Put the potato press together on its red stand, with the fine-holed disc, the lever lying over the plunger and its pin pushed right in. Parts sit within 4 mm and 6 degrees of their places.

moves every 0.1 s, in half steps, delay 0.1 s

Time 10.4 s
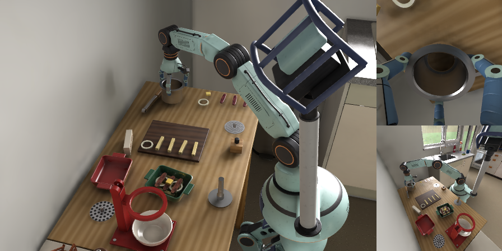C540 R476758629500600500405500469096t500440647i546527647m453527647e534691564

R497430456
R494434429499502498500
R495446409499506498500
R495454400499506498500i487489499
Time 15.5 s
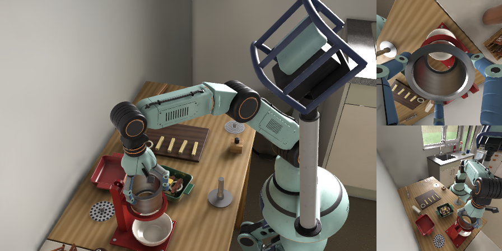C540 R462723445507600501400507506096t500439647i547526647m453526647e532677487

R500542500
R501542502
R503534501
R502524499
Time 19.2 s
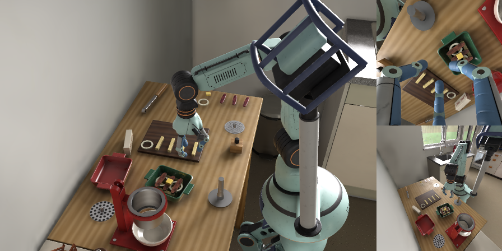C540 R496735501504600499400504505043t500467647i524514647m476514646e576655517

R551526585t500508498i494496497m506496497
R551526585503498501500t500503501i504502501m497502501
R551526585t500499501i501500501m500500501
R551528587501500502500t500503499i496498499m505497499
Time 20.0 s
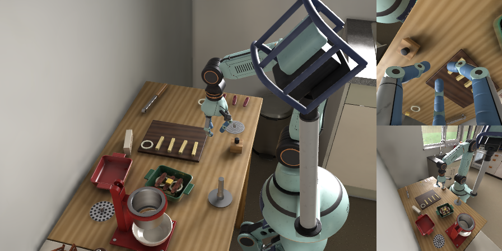C540 R521748542502600499400502504037t500473646i522513647m477513646e593654508

R549532588i501500500
R549534586
R549536586501500502500
R548538584
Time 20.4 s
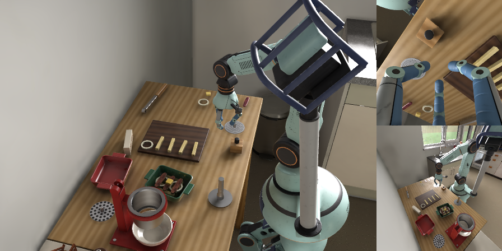C540 R531755558501600499400501503038t500473646i523514647m476513646e588654505

R544536579
R539536573502498499500
R529528555
R519520535
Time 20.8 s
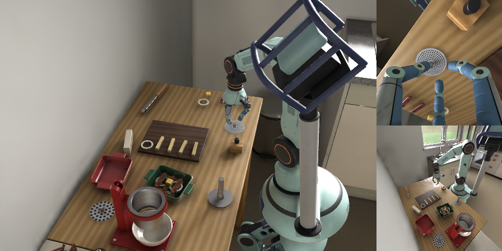C540 R541763576500600499400500502038t500473646i523514647m476513646e577655512

R510510518
hold
R498500501
hold
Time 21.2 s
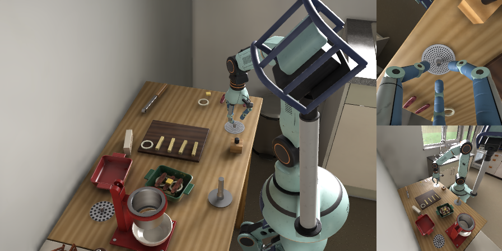C540 R543765578500600499400500502038t500473646i523514647m476513646e576655514

hold
hold
R501510502t500504500i496497500m504498500
R502520504
R502532504t500504500i495497500m504498500
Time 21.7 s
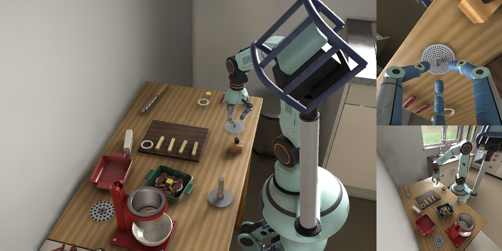C540 R543766578500600500400500502037t500474646i523513647m477513647e575655514

R501540502t500504500i495498500m504498500
R500534500t500504500i495498500m504498500
R500524500t500504500i495497500m504498500
R502512499t500504500i495497500m504497500
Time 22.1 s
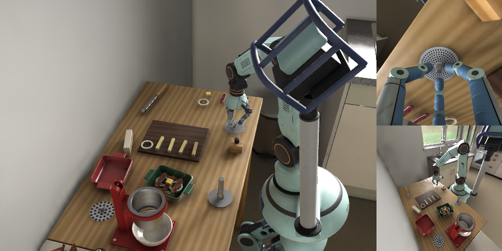C540 R543774579500600499400500502023t500480646i516510647m483510647e572656520

Rt500504500i495497500m504497500
R500500500t500504500i495497500m504497500
Rt500504501i495497500m505498500
Rt500504501i495497500m505498500
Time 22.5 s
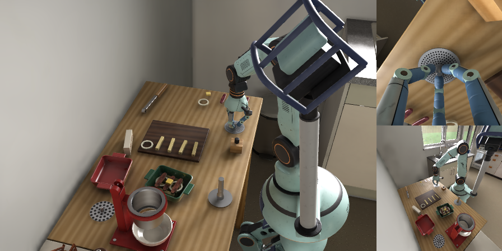C540 R543775579500600499400500502013t500484646i511507647m486507647e572656520

Rt500505500i499499499m501500500
Rt500504497i493496495m506496496
Rt500509494i487493491m512493492
Rt500512492i482490488m517490488
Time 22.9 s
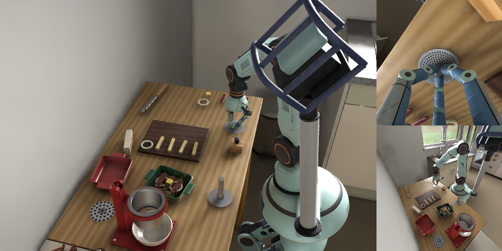C540 R543775579500600500400500502008t500487647i509505647m489507647e572656520

Ri483491490m516491490
Ri484491490
Rt500511494
hold
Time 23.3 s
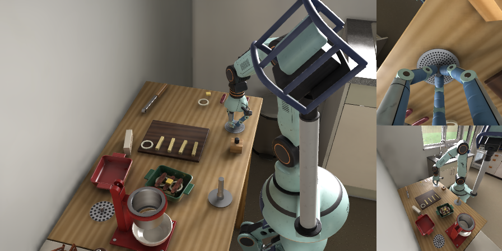C540 R543775579500600499400500502007t500487646i508504646m490506646e572656520

hold
R500482500
R496464495
R485450474
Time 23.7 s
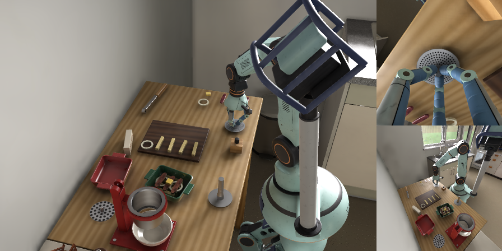C540 R542771578500600500400500502007t500487646i508504646m490506646e573655517

R471442451
R462442434
R455448423500502500500
R450454417
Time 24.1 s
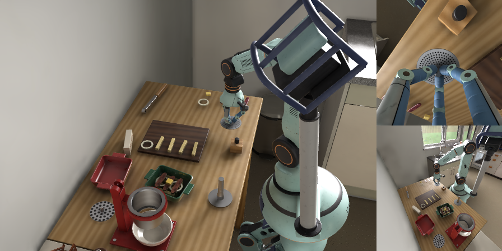C540 R536760567500600500400500503007t500487646i508504646m490506646e580654508

R449458415
R449462415
R448466416
R447468414t500512494i484492490m515490491
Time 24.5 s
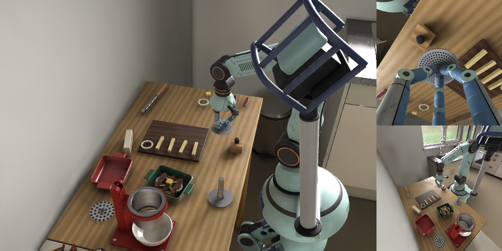C540 R523750546500600501400500503007t500487646i508504646m490506646e593654506

R448468411
R448470411
R446472412498502501500
R445472410
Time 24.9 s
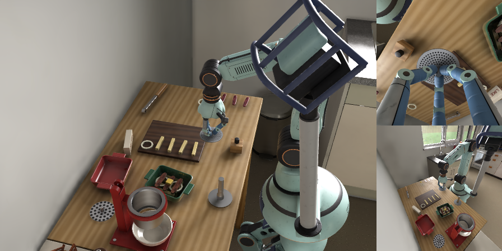C540 R513744529500600501400500504007t500487646i508504646m489506646e594654512

R445474410
R445476410
R445476408
R445476408
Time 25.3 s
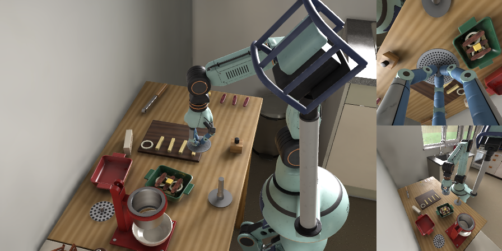C540 R501738510500600500400500504007t500487646i508504646m489506646e587654517

R445478408496502502500
R445480410
R445480408
R445480408
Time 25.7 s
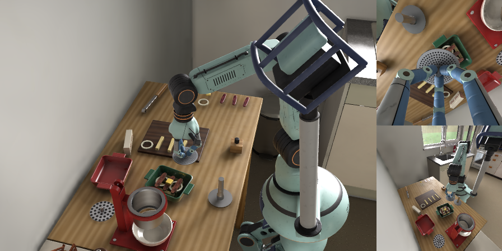C540 R489733490499600499400499505007t500487646i508504646m489506646e573655516

R445482408
R447484409
R447484409498502501500
R445486408
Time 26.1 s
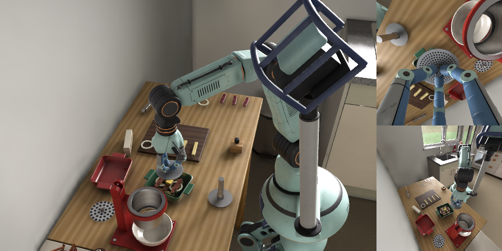C540 R476728468499600499400499506007t500487646i508504646m489506646e554661506

R445490410
R449494415
R454500421
R469510446i484493490m515490490
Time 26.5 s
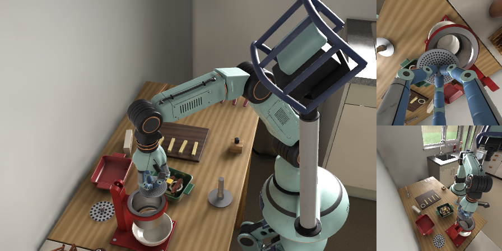C540 R464726449499600499400500506007t500487646i508504646m489506646e539670493

R481518471
R494512492
hold
R500500500
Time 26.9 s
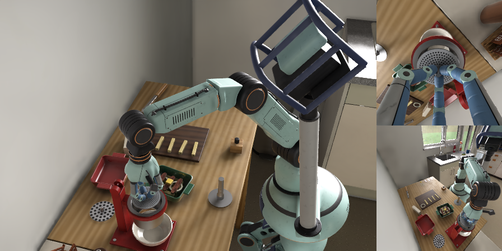C540 R462729445499600499400499506007t500487646i508505646m489506646e536673491

hold
R500502500
R500510500502500499500
R499520498
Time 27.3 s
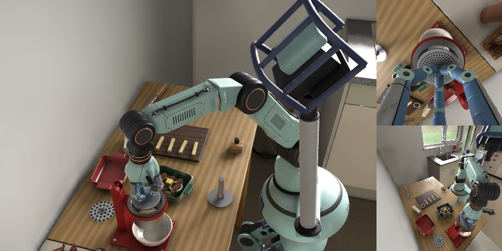C540 R462729445499600499400499506007t500487646i508505646m489506646e536673491

R499528498502500499500
R500532500
R500536500
R500536500
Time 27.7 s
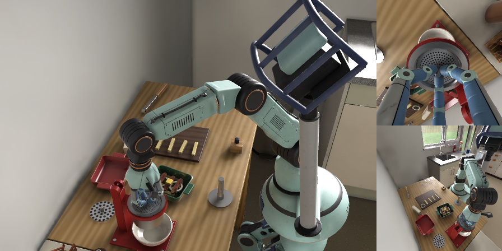C540 R462736445500600500400500506007t500487646i508505646m489506646e536673490

R500532500
R500524500
R500512500
hold
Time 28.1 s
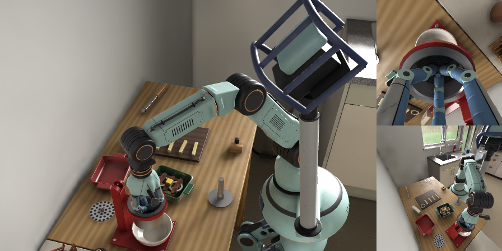C540 R462742445500600500400500506007t500487646i508505646m489506646e535674490

hold
Rt500509496i488495494m512492493
R500498500t500503499i496498498m504497498
R500496500t500499500i501501500m499501500
R500494500t500497500i503502500m497502500
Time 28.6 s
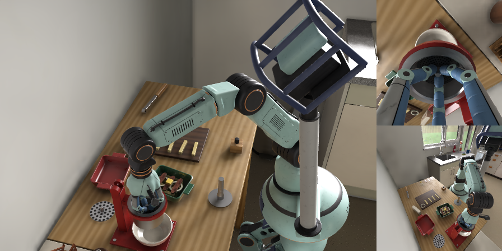C540 R462742445500600500400500506009t500486646i509505647m488506647e535674490

R500484500t500495499i504502499m496502499
R503470501t500482500i517510500m485509500
R509448505t500486500m487508500
R519436514
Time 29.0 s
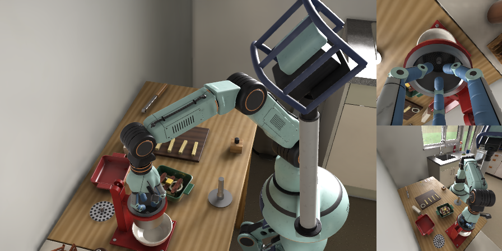C540 R462735445500600500400500506037t500472646i521512646m477513646e537673491

R547456530t500498500i505503500
R574488547
R588506556
R589512558
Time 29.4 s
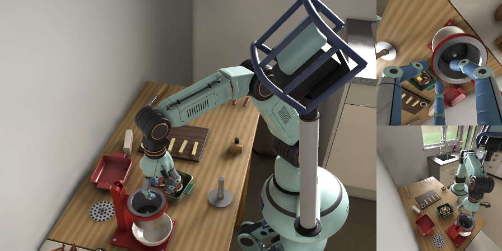C540 R474730452499600500400499506045t500470646i526515646m474515646e545666497

R587516557
R586520555
R586522555
R583524554
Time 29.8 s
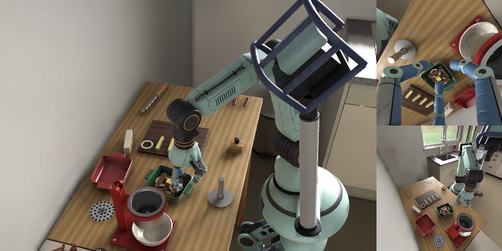C540 R493734465499600499400499506045t500469646i526515646m474515646e564657510

R583528554
R582530552501500497500
R577530550
R569532545
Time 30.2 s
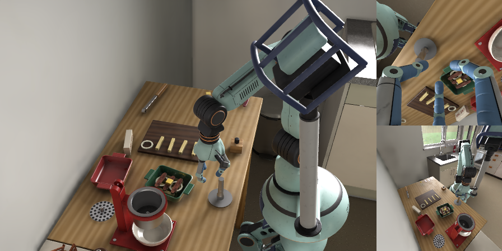C540 R512741477499600500400499506045t500469646i526515646m474515646e581654521

R551526533
R533520521
R515510509
hold
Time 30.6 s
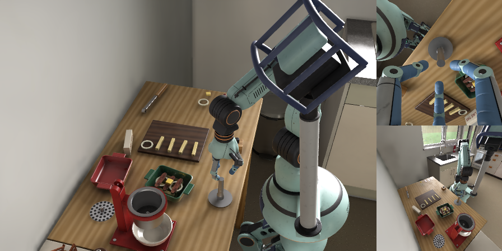C540 R522746483500600500400500506045t500469646i526515646m474515646e591655527

hold
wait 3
R499500498
hold
hold
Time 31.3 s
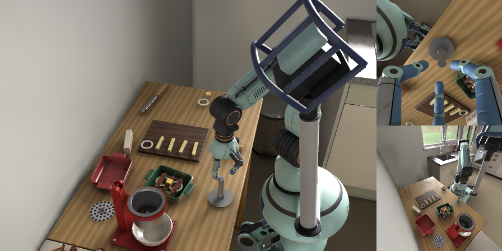C540 R522746483500600500400500506045t500469646i526515646m474515646e591655527

hold
R498508496t500504500i496498500m504498500
R494518492
R494530492t500504500i496498500
R497540493t500504500i496498500m504498500
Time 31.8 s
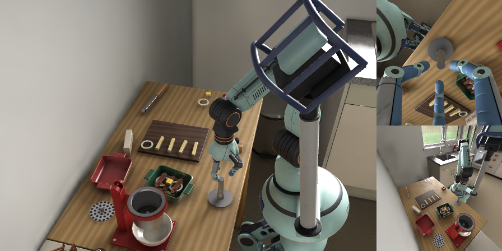C540 R521748482500600500400500506039t500472646i524514646m476514646e590655526

R501534497t500504500i496498500m503498500
R500524500t500504500i496498500m503498500
Rt500504500i496497500m503498500
R500504500t500504500i496497500m503498500
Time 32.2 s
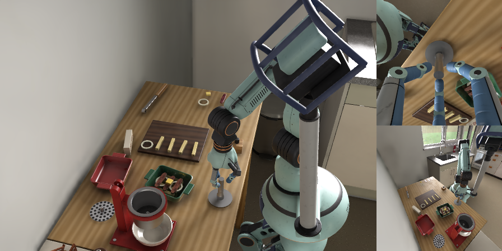C540 R521755481500600500400500506030t500477646i520512646m480512646e586654524

Rt500504500i496497500m504498500
Rt500504500i496498500m504498500
Rt500504500i496498500m504498500
Rt500504500i496498500m504498500
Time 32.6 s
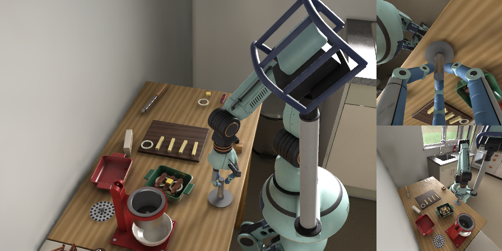C540 R521755481500600500400500506020t500482646i515509647m484510646e586654524

Rt500504500i496497500m504498500
Rt500502499i496498498m503498498
Rt500508496i489494494m511493494
Rt500514492i482490488m518489489
Rt500511494i486492491m514492492
Rt500510495i487492492
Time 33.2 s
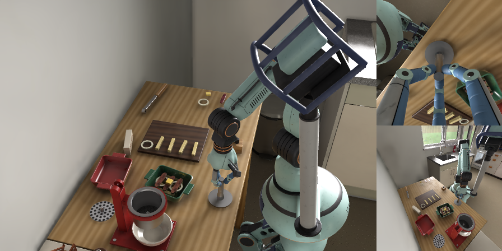C540 R521756481500600500400500506013t500485646i512507646m486508646e586654524

hold
hold
R500482500
R497462499
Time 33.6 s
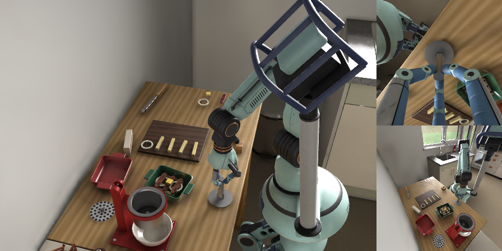C540 R521755481500600500400500506013t500485646i512507646m486508646e586654524

R491440493
R479422487t500511495i486492492m514491492
R466414480t500512494i484491490m516490490
R454414472t500514493i483490489m518489489
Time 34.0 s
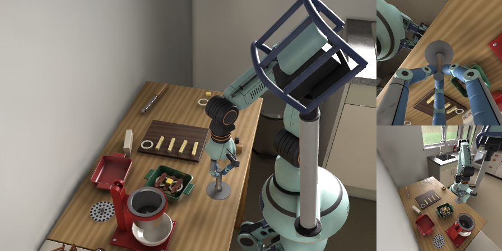C540 R517738478500600500400500506013t500485646i512507646m486508646e587655525

R444422465t500515492i482490488m519489488
R436426460
R432434457
R428438456
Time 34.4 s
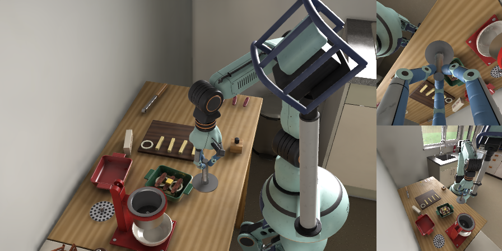C540 R503721470500600500400500506013t500485646i511507646m486508646e575655518

R425444455
R422448452500500500500
R420454449
R418460449
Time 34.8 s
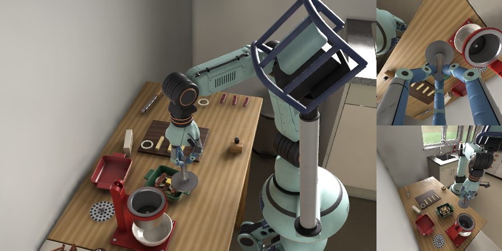C540 R488711461501600500400501506013t500485646i511507646m486508646e563658509

R416466448501500502500
R415476447
R418494448
R430512456500500500500
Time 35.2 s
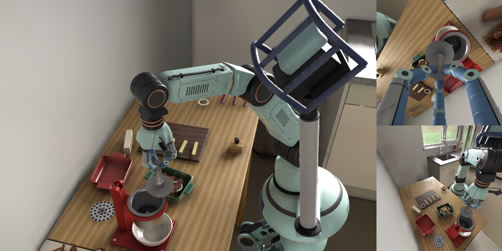C540 R470704450501600501400501506013t500485646i511507646m486508646e542668494

R456526473
R480532489
R497518499
hold
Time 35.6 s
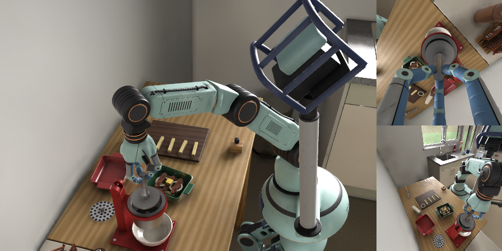C540 R462710445501600501400501506013t500485646i511507646m486508646e531679485

Rm518488488
hold
R498500501
R500510500
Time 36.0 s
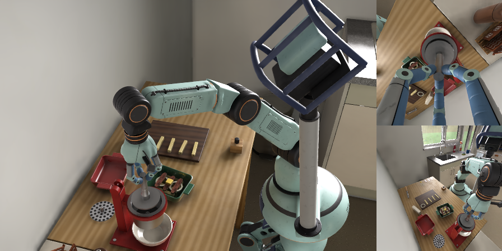C540 R462710445501600501400501506013t500485646i511507646m486508646e531679485

R500524500502500499500
R500532500
R500538500
R500546500
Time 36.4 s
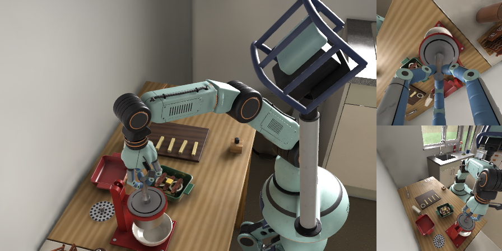C540 R462717445501600502400501506013t500485646i511507646m486508646e533677487

R500554500
R500554500
R502546499
R502532499
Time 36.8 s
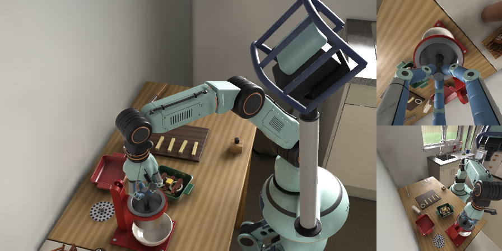C540 R462727445501600502400501506013t500485646i511507646m486508646e534675488

R501522502
R500510500
R500502500i483489489
hold
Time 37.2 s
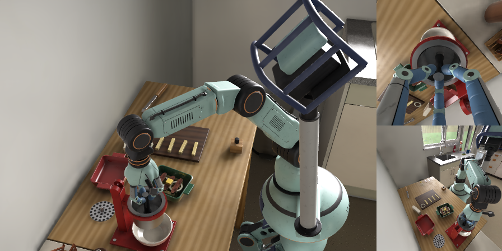C540 R462731445501600501400501506013t500485646i511507646m486508646e535674489

hold
Rt500508496i491495495m510494495
R500498500t500501500i499500500m501500500
Rt500498500i502501500m498501500
R500494500t500496500i503502500m497502500
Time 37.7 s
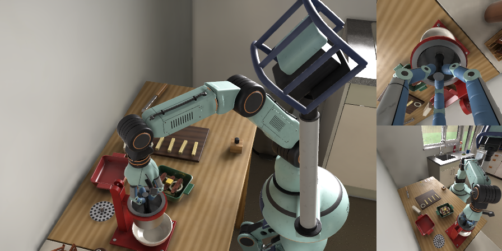C540 R462731445501600501400501506015t500484646i512507646m485509647e535674489

R500482500t500489500i510506500m491505500
R500470504t500485500i514508500m487507500
R499464529t500489500m490505500
R496468558m495503500
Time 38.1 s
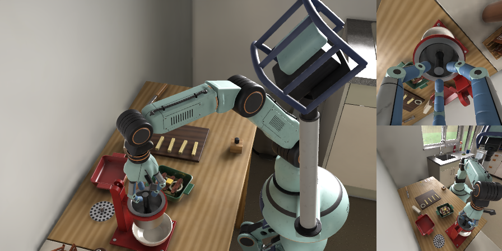C540 R462725447501600501400501506043t500470646i525514646m474515646e535674490

R495486587501502502500
R493506603501504502500
R494514611500506500500
R493518609500508500500
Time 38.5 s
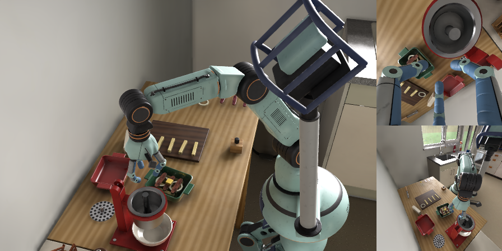C540 R461725466500600501400500508046t500469646i527516646m473516646e539669498

R491520608501508502500
R491520610503506501500
R493520609503506501500
R494522606501508502500
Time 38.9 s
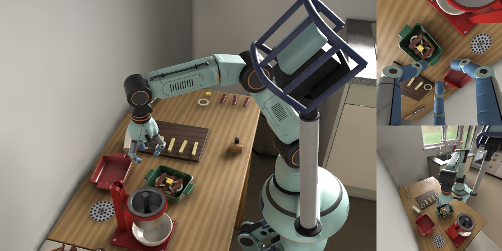C540 R459730493500600501401500514047t500469646i527516646m473516646e544665510

R493522607501508502500
R493522607503506501500
R493524607503506501500
R491524608501508502500
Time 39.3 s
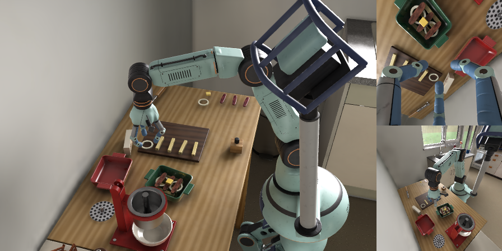C540 R458734514499600502402499519047t500469646i527516646m473516646e545665515

R493526609501508502500
R493526609503506501500
R493526609503506501500
R491526608501508502500
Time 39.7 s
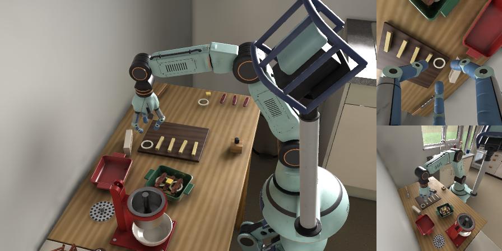C540 R456740538498600502403498524047t500469646i527516646m473516646e543666521

R493528607501508502500
R493528607503506501500
R493528607503506501500
R493530607501508502500
